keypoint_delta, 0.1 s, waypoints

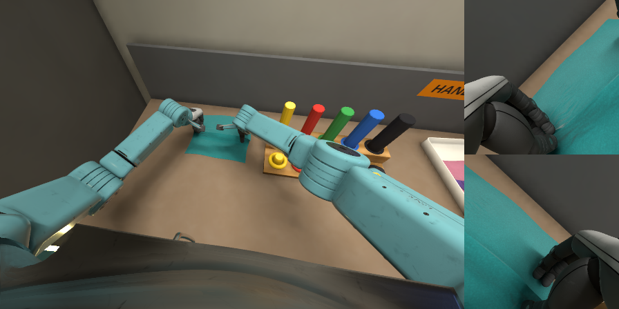R 47 592 471, -1 100 -5, 20 5 98, 30, tips 15 24 124, 21 70 125, 4 70 125. L -140 579 501, 1 100 2, -20 2 -98, 0, tips 16 -38 123, 20 -53 125, 4 -54 124. Base. Head 9 57. Camera 1412, 0 84 54, 100 0 0

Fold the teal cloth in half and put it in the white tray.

R499501500500499495502499504t500500500i500500500m500500500 L500501500500499500500499500t500494498i500504499m500501499 B500500500 E499500
